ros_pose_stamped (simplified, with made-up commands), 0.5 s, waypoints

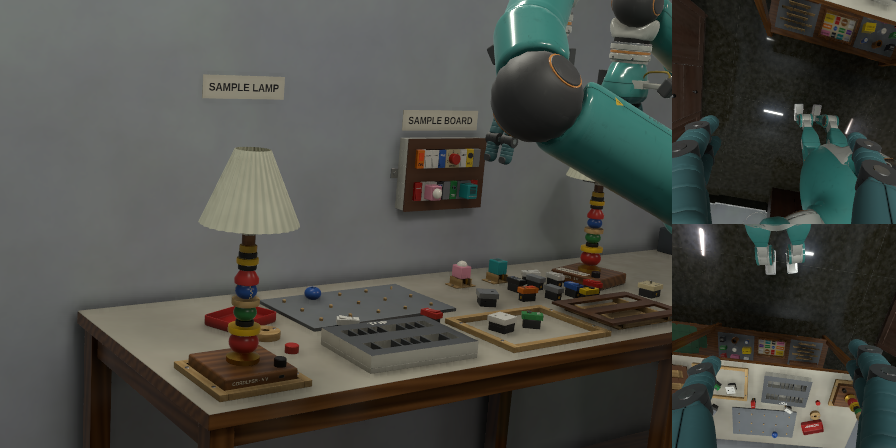R 367 6 431, 2 0 -100, 0 100 0, 126, tips 0 -75 146, 12 74 147, -12 74 147. L 326 288 463, 2 0 -100, 0 -100 0, 126, tips 0 75 145, 12 -74 147, -12 -74 147. Base. Camera -413 1368 601, 70 -69 -19, -69 -72 7
right_pose: {position: {x: 0.3674, y: 0.0061, z: 0.4311}, orientation: {x: 0.000, y: 1.000, z: 0.000, w: 0.010}}
right_gripper: {position: 0.1261}
right_thumb: {thumb_x: 0.0000, thumb_y: -0.0749, thumb_z: 0.1456}
right_index: {index_x: 0.0115, index_y: 0.0736, index_z: 0.1467}
right_middle: {middle_x: -0.0115, middle_y: 0.0736, middle_z: 0.1467}
left_pose: {position: {x: 0.3260, y: 0.2881, z: 0.4629}, orientation: {x: 1.000, y: 0.001, z: 0.010, w: 0.002}}
left_gripper: {position: 0.1261}
left_thumb: {thumb_x: 0.0000, thumb_y: 0.0751, thumb_z: 0.1454}
left_index: {index_x: 0.0115, index_y: -0.0741, index_z: 0.1465}
left_middle: {middle_x: -0.0115, middle_y: -0.0741, middle_z: 0.1465}
base: {forward: 0.0000, left: 0.0000, turn_left: 0.000}

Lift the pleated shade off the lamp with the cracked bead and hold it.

right_pose: {position: {x: 0.3723, y: 0.0054, z: 0.4412}, orientation: {x: 0.000, y: 1.000, z: 0.001, w: 0.001}}
left_pose: {position: {x: 0.3311, y: 0.2883, z: 0.4735}, orientation: {x: 1.000, y: 0.001, z: 0.000, w: 0.001}}
